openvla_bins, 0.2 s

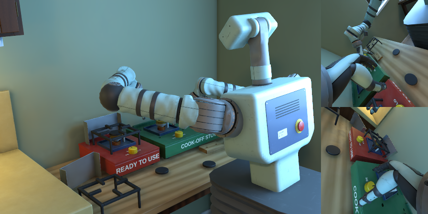R 107 76 1730, 2 96 28, -99 -2 11, 81, tips 13 -9 104, 20 84 106, 5 89 106. L -43 34 1558, 7 95 30, -84 22 -50, 50, tips 13 -8 104, 20 -71 105, 6 -71 106. Base. Camera 724, -4 -96 -28

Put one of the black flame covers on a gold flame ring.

149 142 104 127 103 121 254 128 128 128 128 128 128 128 128 128 128 128 128 128 128 128 158 128 128 128 128 128 128 128 128 128 128 128 128
